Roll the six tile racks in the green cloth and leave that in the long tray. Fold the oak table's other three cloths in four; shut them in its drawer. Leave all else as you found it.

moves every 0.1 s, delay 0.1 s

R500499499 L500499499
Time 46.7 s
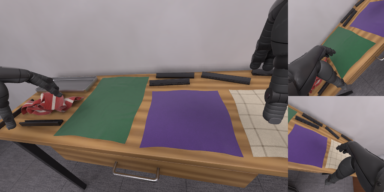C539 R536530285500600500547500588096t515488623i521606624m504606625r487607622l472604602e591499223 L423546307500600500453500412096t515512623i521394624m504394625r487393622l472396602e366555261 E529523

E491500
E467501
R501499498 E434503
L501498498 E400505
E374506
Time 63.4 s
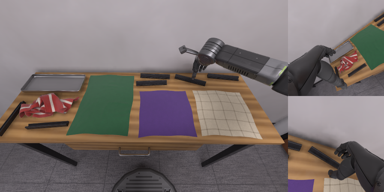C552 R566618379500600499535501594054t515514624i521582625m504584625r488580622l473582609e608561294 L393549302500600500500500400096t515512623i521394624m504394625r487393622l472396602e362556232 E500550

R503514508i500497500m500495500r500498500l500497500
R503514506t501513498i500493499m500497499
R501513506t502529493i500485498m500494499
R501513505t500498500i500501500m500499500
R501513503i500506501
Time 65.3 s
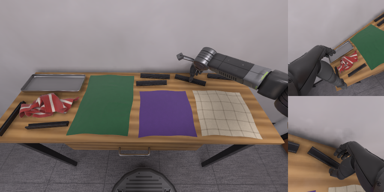C552 R567629384500600500535500594044t515517624i521576625m504576625r488577622l473579609e604566297 L393550302500600500500500400096t515512623i521394624m504394625r487393622l472396602e362556232 E500550

R500504500
R500505499
R501505499
R501505499
R501505500
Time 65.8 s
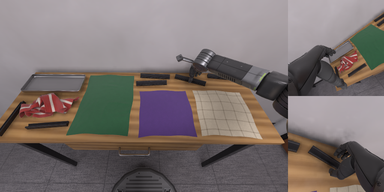C552 R567632384500600500535500594044t515517624i521576625m504576625r488577622l473579609e603568297 L393550302500600500500500400096t515512623i521394624m504394625r487393622l472396602e362556232 E500550

R501505500
R501505500e498498502
R501504499e499498501
R501502499
R501502499
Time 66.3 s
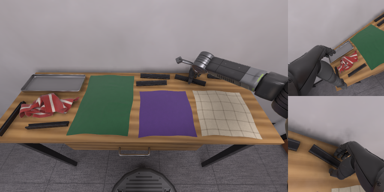C552 R567635384500600500535500594044t515517624i521576625m504576625r488577622l473579609e603568297 L393550302500600500500500400096t515512623i521394624m504394625r487393622l472396602e362557232 E500550

R501502500
R501502500
R501502500
R501502499
R501502499
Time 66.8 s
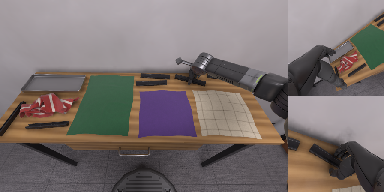C552 R567636384500600500535500594044t515517624i521576625m504576625r488577622l473579609e602569297 L393550302500600500500500400096t515512623i521394624m504394625r487393622l472396602e362557232 E500550

R501502499
R501502500
R501499500
hold
hold
hold
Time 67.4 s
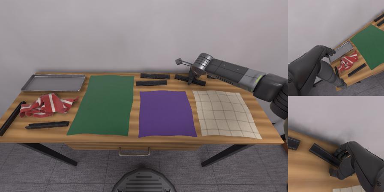C552 R568636384500600500535500594044t515517624i521576625m504576625r488577622l473579609e602569297 L393550302500600500500500400096t515512623i521394624m504394625r487393622l472396602e362557232 E500550

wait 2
Rt500501500m500499500r500499500l500499500
R500500499501500500500t500505500i500495500m500495500r500495500l500495500
R500500499502500500500r500495500l500495500
R500500498503500500500t500504500i500495500m500495500r500495500l500495500
R501500498503501499500t500504500i500495500m500495500r500495500l500495500
R501500499i500495500m500495500r500495500l500495500
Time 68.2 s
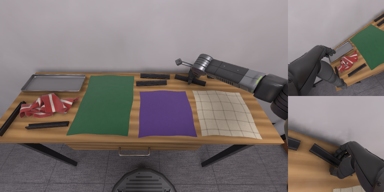C552 R567636384500600503536497593034t515521624i521571625m504571625r488571622l472573609e603569296 L393550302500600500500500400096t515512623i521394624m504394625r487393622l472396602e362557232 E500550

Rt500504500i500495500m500495500r500495500l500495500
Rt500504500i500495500m500495500r500495500l500495500
Rt500505500i500495500m500495500r500495500l500495500
Rt500505500i500495500m500495500r500495500l500495500
Rt500506500i500495500m500495500r500495500l500495500
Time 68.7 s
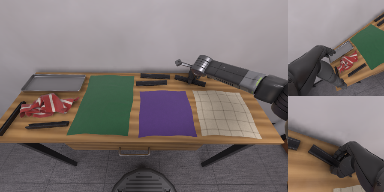C552 R567636384501600503536496593023t515525625i521563626m504563626r488563622l472565609e603569297 L393550302500600500500500400096t515512623i521394624m504394625r487393622l472396602e362557233 E500550

Rt500502500i500498500m500499500r500494500l500494500
Rt501509498i500497499m500499499
Rt501515496i500494498m500497498r500497499
Rt502521494i500492497m500496498r500496499
Rt501519494r500496498
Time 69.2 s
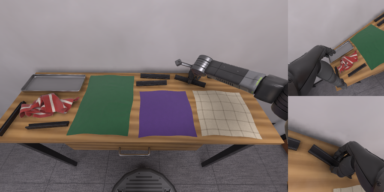C552 R567636384501600503536496593020t515526625i521561626m504561625r487560622l472558609e603569297 L393550302500600500500500400096t515512623i521394624m504394625r487393622l472396602e362557232 E500550

R501498500t501520494i499490496m500494498l500498500
R501493500t501519495
R500487499501499500500i499489497
R500480498t500519495r501498499
R498478496501498500500
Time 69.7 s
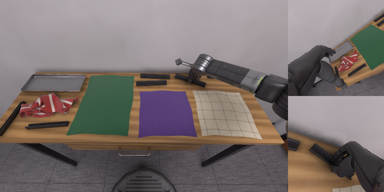C552 R567634384501600504536496593019t516527624i521561625m504560625r487559622l472556609e604568296 L393550302500600500500500400096t515512623i521394624m504394625r487393622l472396602e362557232 E500550

R495479495500498500500
R486482492500496500500
R475483488500495500500
R464484485500494500500e495491506
R455484482500494500500
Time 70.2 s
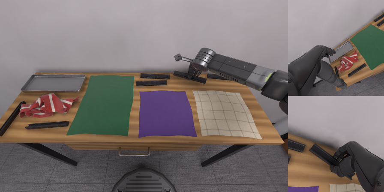C552 R560624380501600505530495595019t516527625i521561626m504560625r488559622l472556609e605564296 L393550302500600500500500400096t515512623i521394624m504394625r487393622l472396602e362557232 E500550

R449486480499493500500t498519494i500489496m501495498
R445489479499493500500
R445491481500494500500
R447494482500494500500e475500515
R450497483500495501500e473499515
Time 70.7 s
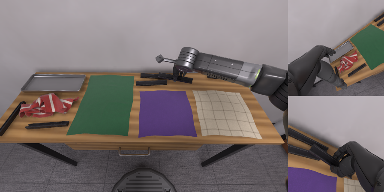C552 R535619371501600505520495598019t515527624i521560626m504560625r488560622l472556609e596564303 L393550302500600500500500400096t515512623i521394624m504394625r487393622l472396602e362556232 E500550

R452498484500495501500
R451500485500495500500
R450500485500495500500
R448501485500495500500e462503513
R448500485500496501500e460502512
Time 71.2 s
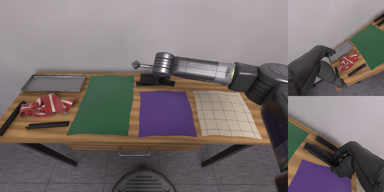C552 R511619364501600505512495599019t515527624i521560626m504560625r488560622l472556609e581565309 L393550302500600500500500400096t515512623i521394624m504394625r487393622l472396602e362556232 E500550

R448500486500496500500e457501511
R448501486500496500500e457504508
R448502487500496500500e455503506
R449502487500496501500
R452502487500496501500
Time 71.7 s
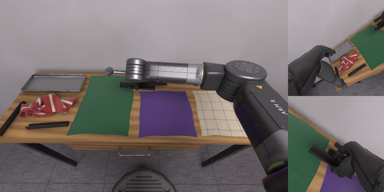C552 R486620357500600504505496600019t515527624i521560626m504560625r488560622l472556609e560566313 L393550302500600500500500400096t515512623i521394624m504394625r487393622l472396602e363556232 E500550

R455502488
R459503489500498500500
R462503490500498500500e461501496
R466503490e466500495
R471503492e469500495
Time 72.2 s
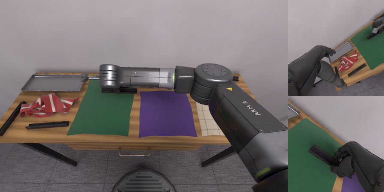C552 R465622352500600504501496600019t515527624i521560626m504560625r488560622l472556609e542568311 L393550302500600500500500400096t515512623i521394624m504394625r487393622l472396602e363556232 E500550

R475506492
R478510494
R480514494
R483517495e479517489
R486517495t500519495m500496499e483519488
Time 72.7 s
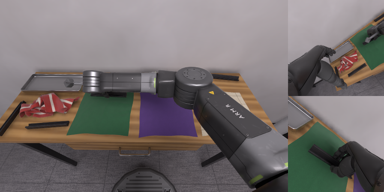C552 R453626349500600504500496600019t515527624i521560626m504560625r488560622l472556609e531571308 L393550302500600500500500400096t515512623i521394624m504394625r487393622l472396602e363556233 E500550

R491514496
R495509498
hold
hold
hold
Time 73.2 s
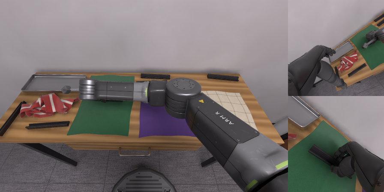C552 R450632348500600504500496600019t515526625i521560626m504560626r488560622l472556609e528576305 L393550302500600500500500400096t515512623i521394624m504394625r487393622l472396602e363556233 E500550

hold
R501500499500499500500
R501502499
R501504499500499500500
R502505500500499500500
R502505500
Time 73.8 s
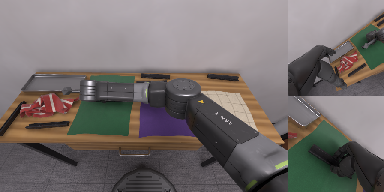C552 R450633348500600504499496600019t515526625i521560626m504560626r488560622l472556609e528576305 L393550302500600500500500400096t515512623i521394624m504394625r487393622l472396602e363556233 E500550

R502505500
R501504500
R500503500
R500502499
R501502499
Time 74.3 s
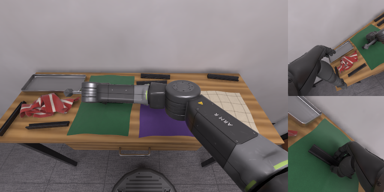C552 R450636348500600504499496600019t515526625i521560626m504560626r488560622l472556609e528578305 L393550302500600500500500400096t515512623i521394624m504394625r487393622l472396602e363556233 E500550

R501502499e499508497
R501502500t502520495m500494498e499511495
R501499500e498498500
hold
R501499500
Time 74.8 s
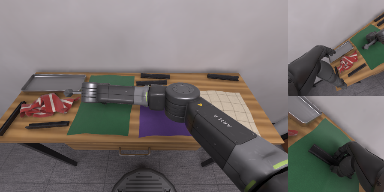C552 R450636348500600504499496600019t516527625i521561626m504560626r488560622l472556609e528579304 L393550302500600500500500400096t515512623i521394624m504394625r487393622l472396602e363556233 E500550

hold
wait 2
Ri499490497r500498499
Rt500511497i499498499m500501499r500504500l499507501
Rt499499499i500508500m500510500r500512500l499514501
Rt499493499i500513499m500510499r500510500l500517500
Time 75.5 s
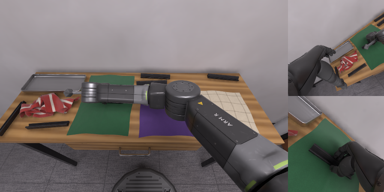C552 R450636348500600504499496600020t516528625i521563626m504562626r487562622l471560610e528578305 L393550302500600500500500400096t515512623i521394624m504394625r487393622l472396602e363556233 E500550

Rt499490500i500511499m500512499r500510500
Ri500507500m500507500r500506500l501508499
R501498499t500497500i500502500m500503500
hold
hold
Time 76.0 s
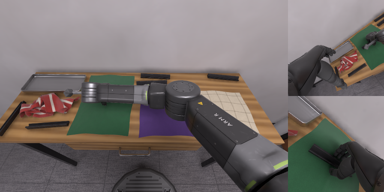C552 R450636348500600504499496600041t514519624i521575625m504575625r487575622l472576609e528578305 L393550302500600500500500400096t515512623i521394624m504394625r487393622l472396602e363556233 E500550

hold
R501498500
hold
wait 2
R501494500
R502489500
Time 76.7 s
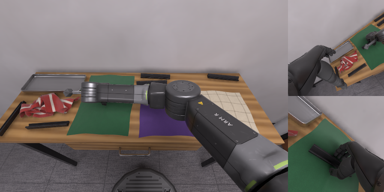C552 R450635348500600504499496600041t515519624i521575625m504575625r487575622l472577609e528577305 L393550302500600500500500400096t515512623i521394624m504394625r487393622l472396602e363556233 E500550

R502483500
R504480500501500500500
R508479501
R515481503
R527482506
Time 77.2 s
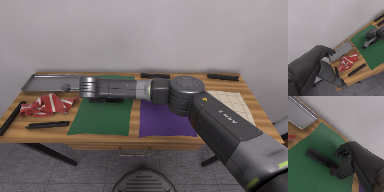C552 R452626348500600505499495600041t515519624i521575625m504574625r487575622l472577609e532574307 L393550302500600500500500400096t515512623i521394624m504394625r487393622l472396602e363556233 E500550

R538483508e536491511
R549485510e546491511
R555485512e551491509
R558488512499501500500e552494506
R559490513e553495502
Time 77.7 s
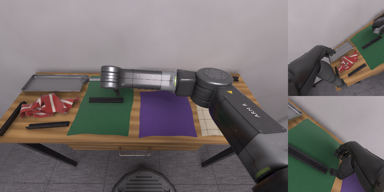C552 R474620353500600505499495600041t515519624i521575625m504574625r487575622l472577609e554571312 L393550302500600500500500400096t515512623i521394624m504394625r487393622l472396602e363556232 E500550

R556494512500501500500e551497498
R553496511500501500500e546497495
R551499509e544497493
R551499509500501500500e542497491
R550500509500501500500e541497489
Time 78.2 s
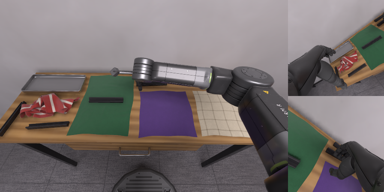C552 R500618359500600505501495600041t515519624i521575625m504574625r487575622l472577609e577569309 L393550302500600500500500400096t515512623i521394624m504394625r487393622l472396602e363557232 E500550

R551499509e540497487
R552500509500501500500e539497485
R553499509500502500500e539496483
R553499509e537497481
R554500509500502500500e535495480
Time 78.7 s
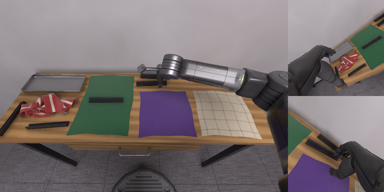C552 R522618363500600505503495600041t515519624i521575625m504574625r487575622l472577609e592568304 L393550302500600500500500400096t515512623i521394624m504394625r487393622l472396602e362557232 E500550

R553500508
R553500509500501500500
R553500509500501500500
R553500509500502500500
R552499509500502500500
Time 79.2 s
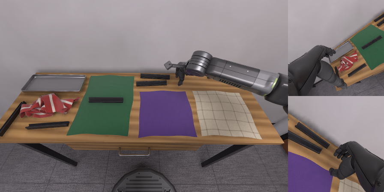C552 R549619368500600505505495600041t515519624i521575625m504574625r487575622l472577609e610566291 L393550302500600500500500400096t515512623i521394624m504394625r487393622l472396602e362557232 E500550

R552500509500502500500e521493481
R551500509500502500500e519491482
R549500509
R547500510500501500500
R546501510500502500500
